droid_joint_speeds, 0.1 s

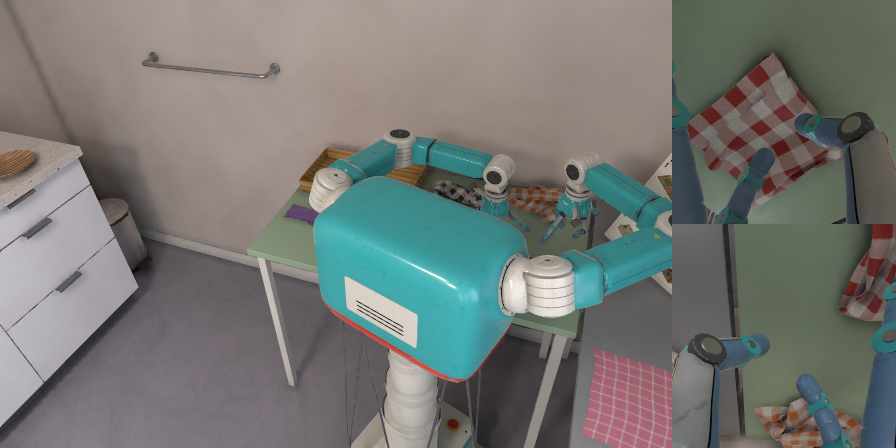R joints 80 50 -68 98 86 -88 -3, 494 -179 146, 8 2 -100, 40 92 5, 33, tips 0 -23 123, 90 0 114, 0 23 123, -96 0 108. L joints 83 23 -73 92 81 -90 -69, 427 10 102, 5 1 -100, 89 45 5, 25, tips 0 20 123, 94 0 111, 0 -19 122, -97 0 108. Torso joints 425. Base. Camera -696 -468 1095, 55 55 -62, 65 -75 -9

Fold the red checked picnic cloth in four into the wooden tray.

[0.00, 0.00, 0.00, 0.01, 0.00, 0.00, 0.00, 0.74, 0.000, 0.000, 0.000, 0.000, 0.000, 0.000, 0.000, 0.000, 0.000, 0.000, 0.000, 0.000, -0.06, -0.42, 0.01, -0.85, 0.11, 0.12, -0.47, 0.77, 0.000, 0.000, 0.000, 0.000, 0.000, 0.000, 0.000, 0.000, 0.000, 0.000, 0.000, 0.000, 0.000, 0.000, 0.000, 0.00]
